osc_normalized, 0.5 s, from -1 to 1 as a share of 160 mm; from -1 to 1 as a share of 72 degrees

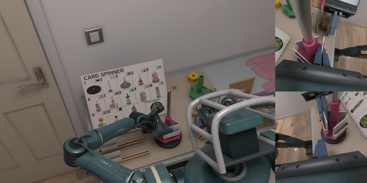R 379 -65 116, 0 79 -61, 100 0 1, 0. L 408 36 131, 3 -71 -70, -100 -4 -1, 2. Base. Camera -299 335 1202, 67 -15 -73, -29 -96 -6

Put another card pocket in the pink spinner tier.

[0.000, 0.000, 0.000, 0.000, 0.000, 0.000, 0.99, -0.006, 0.000, -0.093, 0.000, 0.000, 0.000, 1.00, 0.000, 0.000, 0.000]
